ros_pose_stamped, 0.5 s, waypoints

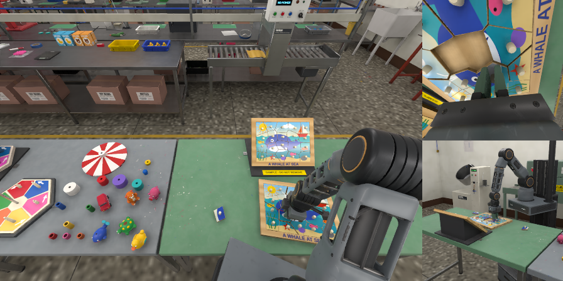R 383 -4 36, -1 0 -100, -99 -14 1, 11. Base. Camera 14 197 776, 63 26 -74, 38 -92 0
pose: {position: {x: 0.3833, y: -0.0035, z: 0.0365}, orientation: {x: 0.754, y: -0.657, z: -0.002, w: 0.002}}
gripper: {position: 0.0109}
base: {forward: 0.0000, left: 0.0000, turn_left: 0.000}

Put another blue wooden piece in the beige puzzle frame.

pose: {position: {x: 0.3817, y: -0.0017, z: 0.0300}, orientation: {x: 0.755, y: -0.656, z: -0.002, w: 0.001}}
gripper: {position: 0.0219}
